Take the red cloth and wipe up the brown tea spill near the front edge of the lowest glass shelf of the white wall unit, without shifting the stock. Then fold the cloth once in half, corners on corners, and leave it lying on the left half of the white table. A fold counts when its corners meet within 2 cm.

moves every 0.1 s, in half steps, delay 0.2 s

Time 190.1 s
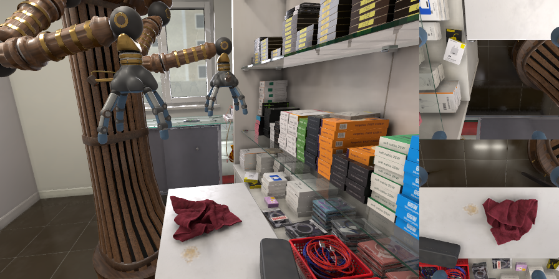C514 R444530409500600500563500578196t500390679i609500679m500609679r391500679e342475420 L514531514500600500437500422195t500610679i610500679m500390679r390500679e411475515

Re510526486 Le510528486
Re510526486 L501498504e512528485
Re510526486 Le512526485
Re510524486 Le512526485
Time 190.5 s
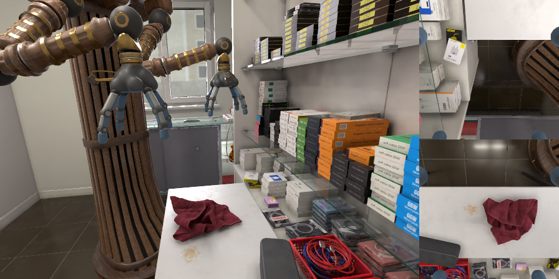C514 R445530409500600500563500578196t500390679i609500679m500609679r391500679e343481417 L514531514500600500437500422195t500610679i610500679m500390679r390500679e412482512

Re510524486 Le512526485
Re510526486 L499500503e512526485
Re510526486 Le512526485
Re512524485 Le512526485
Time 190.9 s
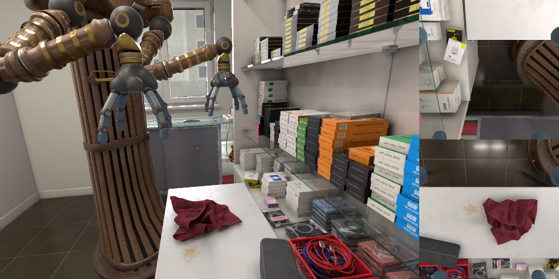C514 R445530409500600500563500578196t500390679i609500679m500609679r391500679e344487415 L514531514500600500437500422195t500610679i610500679m500390679r390500679e414488510

Re512524487 Le514526486
R499500504e511524488 Le514524486
Re511522488 Le512522485
Re511520488 Le512520485
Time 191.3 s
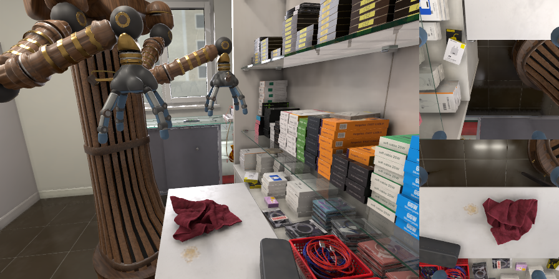C514 R445530409500600500563500578196t500390679i609500679m500609679r391500679e346493412 L514531514500600500437500422195t500610679i610500679m500390679r390500679e416494507

Re511518488 Le512518487
Re509516490 Le511516490
Re508512493 Le507512491
Re506508494 L499502504e506506492
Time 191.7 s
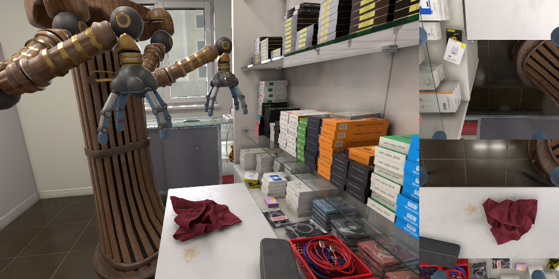C514 R445530409500600500563500578196t500390679i609500679m500609679r391500679e348498409 L514531514500600500437500422195t500610679i610500679m500390679r390500679e418499504

Re504506492 Le505504490
hold
R501500502e502500495 Le504500494
hold
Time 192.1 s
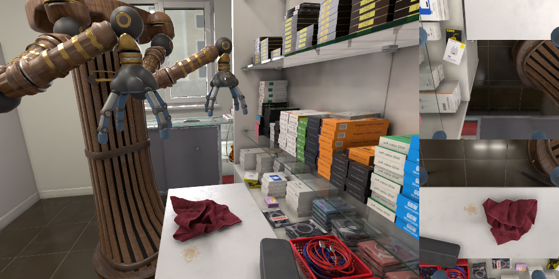C514 R444530409500600500563500578196t500390679i609500679m500609679r391500679e349500408 L514531514500600500437500422195t500610679i610500679m500390679r390500679e419501502

hold
R499498504
hold
hold
